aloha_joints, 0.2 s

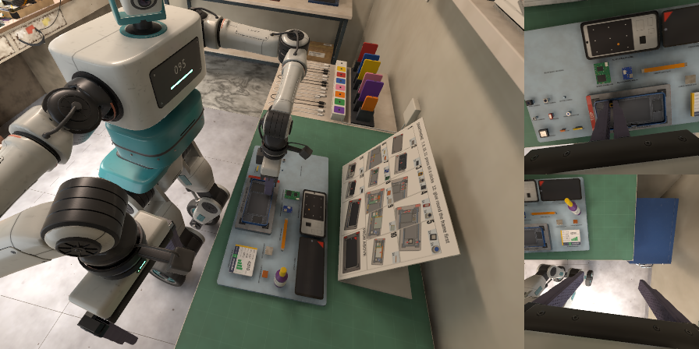R joints 45 84 -20 114 -83 115 -151, 338 -434 1014, 0 0 -100, 0 -100 0, 128. L joints 89 10 -100 93 -91 80 -86, 413 -16 842, 0 0 -100, 19 -98 0, 7. Torso joints 334. Base. Camera 530 -505 1505, -18 62 -77, 93 35 6
[1.562, 0.172, -1.742, 1.627, -1.592, 1.400, -1.494, 0.06, 0.785, 1.461, -0.341, 1.993, -1.454, 2.010, -2.633, 1.00, 0.334, 0.000, 0.000, 0.000]

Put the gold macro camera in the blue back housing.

[1.562, 0.172, -1.742, 1.627, -1.592, 1.400, -1.494, 0.08, 0.785, 1.460, -0.341, 1.993, -1.454, 2.010, -2.633, 1.00, 0.334, 0.000, 0.000, 0.000]
